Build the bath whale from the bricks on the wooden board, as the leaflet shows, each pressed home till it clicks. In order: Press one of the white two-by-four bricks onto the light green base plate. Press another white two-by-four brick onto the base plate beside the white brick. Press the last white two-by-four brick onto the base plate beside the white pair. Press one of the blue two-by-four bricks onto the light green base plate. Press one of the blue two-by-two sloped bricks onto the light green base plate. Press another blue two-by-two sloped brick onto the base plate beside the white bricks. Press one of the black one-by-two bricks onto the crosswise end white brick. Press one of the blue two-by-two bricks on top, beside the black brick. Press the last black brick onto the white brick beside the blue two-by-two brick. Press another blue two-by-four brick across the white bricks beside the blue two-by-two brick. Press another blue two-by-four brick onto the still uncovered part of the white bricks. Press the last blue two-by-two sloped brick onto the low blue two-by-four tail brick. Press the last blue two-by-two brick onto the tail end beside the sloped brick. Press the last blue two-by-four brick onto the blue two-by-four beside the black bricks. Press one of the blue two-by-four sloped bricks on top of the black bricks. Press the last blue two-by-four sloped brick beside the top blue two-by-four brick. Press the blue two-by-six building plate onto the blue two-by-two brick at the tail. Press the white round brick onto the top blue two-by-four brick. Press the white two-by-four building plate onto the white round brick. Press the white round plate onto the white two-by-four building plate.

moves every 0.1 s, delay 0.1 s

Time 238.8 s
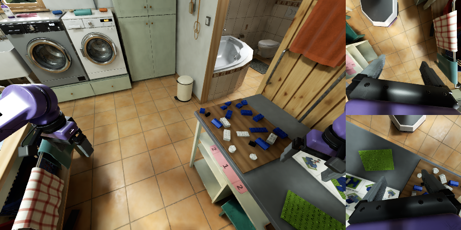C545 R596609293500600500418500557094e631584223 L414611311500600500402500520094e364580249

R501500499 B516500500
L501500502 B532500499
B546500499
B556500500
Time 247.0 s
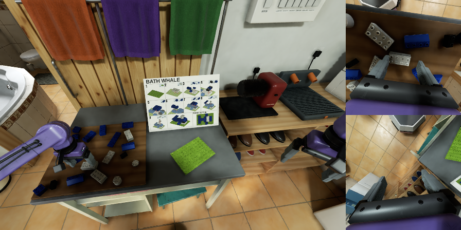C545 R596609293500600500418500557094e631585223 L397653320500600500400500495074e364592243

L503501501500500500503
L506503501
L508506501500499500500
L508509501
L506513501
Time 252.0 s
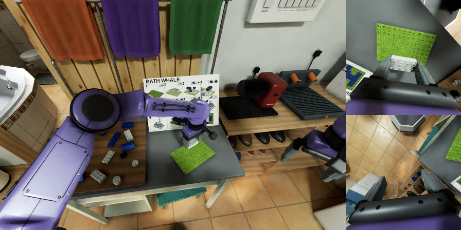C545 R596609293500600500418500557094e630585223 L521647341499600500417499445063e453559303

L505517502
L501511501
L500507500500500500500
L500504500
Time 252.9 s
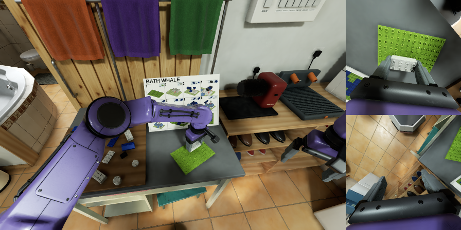C545 R596609293500600500418500557094e631585223 L524654342500600500417500444063e458564303

L501515501
L501515501
L500513501
L500510500
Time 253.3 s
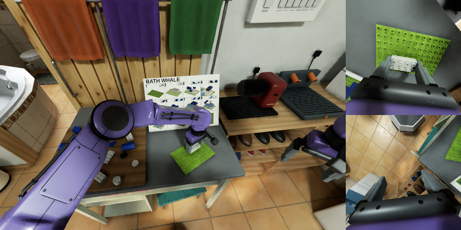C545 R596609293500600500418500557094e630585223 L524658342500600500417500444063e459567303

L500510500
L500512499
L500514500e500512502
L500515500e500512502
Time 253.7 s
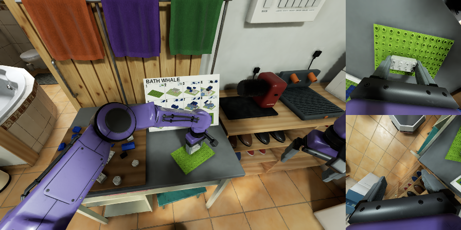C545 R596609293500600500418500557094e631585224 L524661343500600500417500444063e460569304

L500509500
L500502500
L500499500
hold
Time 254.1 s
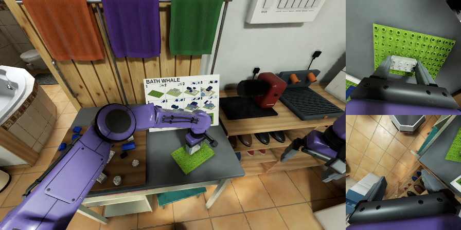C545 R596609293500600500418500557094e631585223 L524662343500600501417500444063e459569304

hold
L499499499
hold
hold
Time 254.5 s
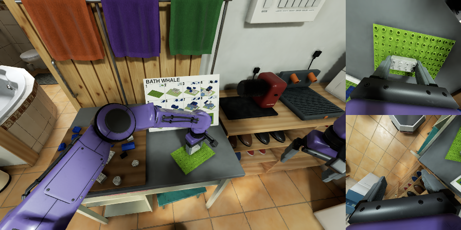C545 R596609293500600500418500557094e630585223 L524661343500600500417500444063e459570304

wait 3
L500500500
L500500500500500500510
hold
L500499500
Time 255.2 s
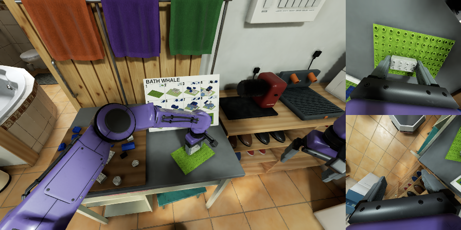C545 R596609293500600500418500557094e630585223 L524661343500600500417500444073e459570304

L500491500
L499482499500501500500
L493474498
L485471495500502500500
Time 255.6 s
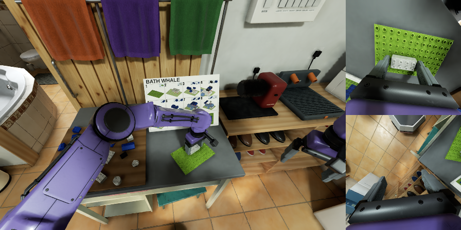C545 R596609293500600500418500557094e630585223 L524658342500600500417500444073e458566303

L469473491500505500500e466470501
L454478485500508500504e453467500
L442485481500511500500e442470499
L436490479499514500500e438474496
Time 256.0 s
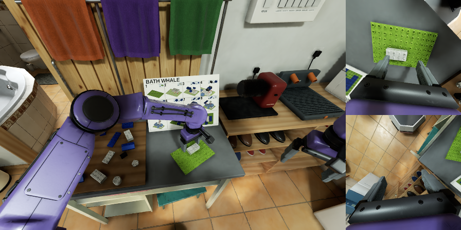C545 R596609293500600500418500557094e630585223 L516651340500600501415500448073e450559304

L433494478499518500500e436480493
L432495478499521501500e435485490
L432496477499524501500e434490486
L433496477499525501500e434494482
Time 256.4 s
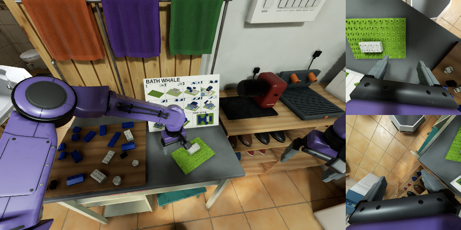C545 R596609293500600500418500557094e631585223 L495648334501600501407501464077e429551302

L432496477499525500500e433498477
L432496477499525500500e433502472
L432496478500526501500e433506467
L432497478500526501500e434511462
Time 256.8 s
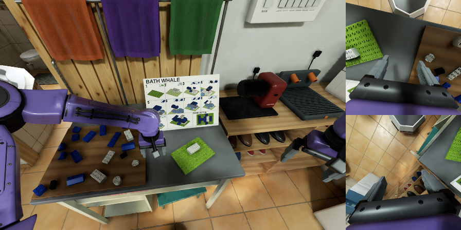C545 R596609293500600500418500557094e631585223 L473646327501600500400501491077e407549295

L432497478500526501500e435516456
L432497478499525501500e436522449
L432496477499524501500e440530443
L432497477499522501500e443539436
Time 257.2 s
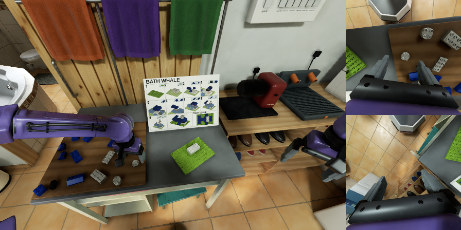C545 R596609293500600500418500557094e631585223 L451645320501600501402500520077e385554281

L432498477499519501500e449554431
L434501478499516501500
L441507479499512501500
L451514482499509501500
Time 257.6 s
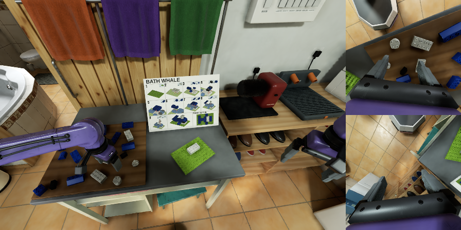C545 R596609293500600500418500557094e631585223 L427643312501600500410501543077e365577253

L466521488499506501500
L480526493
L490522497
L496516498
